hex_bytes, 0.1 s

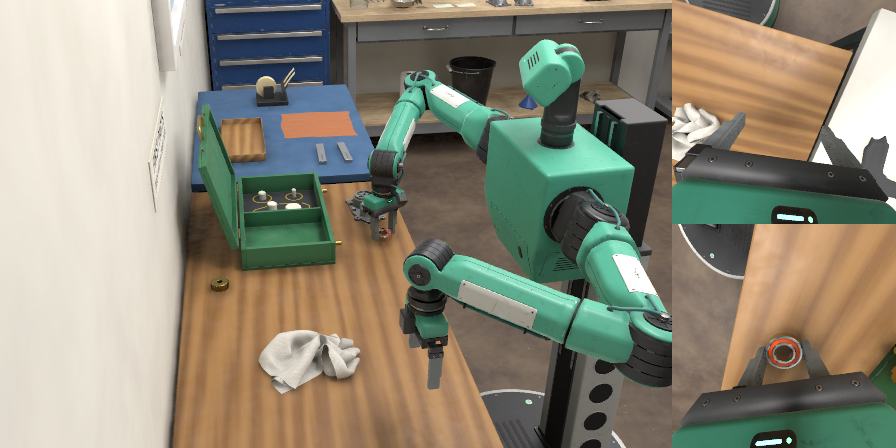R 123 1047 1871, 1 100 0, -79 1 -62, 50. L 153 897 1118, 0 100 0, 19 0 -98, 110. Base. Camera 1064, 0 48 88, 100 1 0

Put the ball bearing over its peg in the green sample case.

7F7805734800800800A20800800800800800800000800800800
